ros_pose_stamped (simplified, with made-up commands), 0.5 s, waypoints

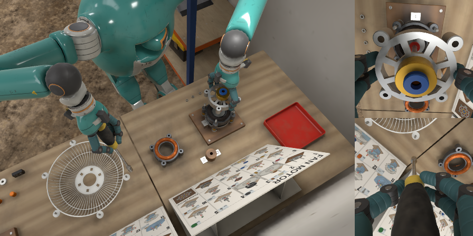R 439 -371 261, 35 0 -94, -52 83 -19, 15, tips 0 -17 145, 12 15 145, -12 16 146. L 506 11 189, 0 -2 -100, 97 -23 0, 87, tips 0 56 145, 12 -48 147, -12 -48 147. Base. Camera 777 -405 930, -37 29 -88, 66 75 -3
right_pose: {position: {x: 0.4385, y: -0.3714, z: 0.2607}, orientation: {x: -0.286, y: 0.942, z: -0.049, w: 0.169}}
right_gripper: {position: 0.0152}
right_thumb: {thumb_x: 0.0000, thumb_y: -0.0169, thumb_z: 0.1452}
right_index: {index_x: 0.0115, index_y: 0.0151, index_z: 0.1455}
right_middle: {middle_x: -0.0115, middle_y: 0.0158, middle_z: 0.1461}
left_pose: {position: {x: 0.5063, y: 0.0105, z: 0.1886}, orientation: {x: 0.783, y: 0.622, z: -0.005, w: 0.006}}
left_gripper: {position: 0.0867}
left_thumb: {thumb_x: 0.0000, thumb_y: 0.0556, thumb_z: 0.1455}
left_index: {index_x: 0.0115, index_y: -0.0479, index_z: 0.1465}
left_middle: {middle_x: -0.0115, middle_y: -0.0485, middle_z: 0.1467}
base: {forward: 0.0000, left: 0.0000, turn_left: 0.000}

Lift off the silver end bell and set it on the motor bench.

right_pose: {position: {x: 0.4384, y: -0.3713, z: 0.2611}, orientation: {x: -0.286, y: 0.942, z: -0.049, w: 0.169}}
right_gripper: {position: 0.0005}
right_thumb: {thumb_x: 0.0000, thumb_y: 0.0032, thumb_z: 0.1362}
right_index: {index_x: 0.0115, index_y: -0.0018, index_z: 0.1376}
right_middle: {middle_x: -0.0115, middle_y: -0.0010, middle_z: 0.1392}
left_pose: {position: {x: 0.3809, y: -0.0937, z: 0.1815}, orientation: {x: 0.783, y: 0.622, z: -0.009, w: 0.005}}
left_gripper: {position: 0.0717}
left_thumb: {thumb_x: 0.0000, thumb_y: 0.0155, thumb_z: 0.1400}
left_index: {index_x: 0.0115, index_y: -0.0135, index_z: 0.1407}
left_middle: {middle_x: -0.0115, middle_y: -0.0151, middle_z: 0.1410}
base: {forward: -0.0002, left: 0.0000, turn_left: 0.000}
